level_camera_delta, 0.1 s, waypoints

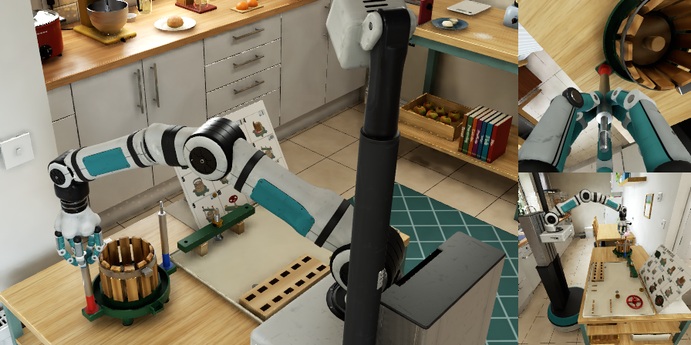R -429 1036 1305, 0 100 0, 72 0 -69, 18, tips 0 -16 148, 15 -5 148, 10 13 147, -10 14 147, -16 -5 148. Base. Camera 1251, 0 52 85, 100 0 0

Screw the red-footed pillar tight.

R500501500500561500483t500509495i489504493m493492494r506491494l511503493 B500500500
